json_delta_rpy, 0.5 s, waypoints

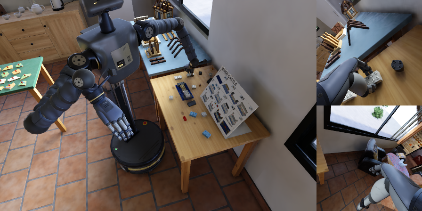R 469 -318 499, 0 0 -100, 100 0 0, 96, tips 15 -12 123, 21 106 124, 4 106 125, -13 107 122, -28 104 102. L 162 628 22, 0 0 -100, 83 -56 0, 30, tips 15 -22 124, 24 -66 126, 7 -67 125, -10 -40 66, -22 -40 59. Base. Camera 911 -512 1075, -50 47 -73, 74 66 -8

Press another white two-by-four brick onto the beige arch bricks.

{"right": {"position": {"x": 0.0, "y": -0.2, "z": -0.1}}, "left": {"position": {"x": 0.0, "y": -0.1, "z": 0.2}, "grip": 0.13, "thumb": {"thumb_x": 0.7, "thumb_y": -15.8, "thumb_z": -3.8}, "index": {"index_x": -1.0, "index_y": 9.5, "index_z": -2.6}, "middle": {"middle_x": -1.0, "middle_y": 6.7, "middle_z": -1.9}, "ring": {"ring_x": 0.0, "ring_y": 0.0, "ring_z": -3.0}, "little": {"little_x": 1.0, "little_y": 0.0, "little_z": -2.0}}}
